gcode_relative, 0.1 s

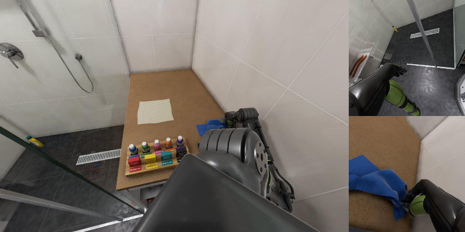R 62 -647 857, -14 -11 -98, 63 -77 0, 0, tips 11 39 124, 22 49 125, 5 52 126, -12 47 122, -28 49 109. L 280 320 724, -17 0 -99, -99 0 17, 96, tips 15 12 123, 21 -106 124, 4 -106 125, -13 -107 122, -28 -104 102. Base. Head -55 45. Camera 65 -67 1415, 41 -58 -71, -82 -57 0

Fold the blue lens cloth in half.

T1 G91 G1 X0.4 Y-0.2 Z-0.9
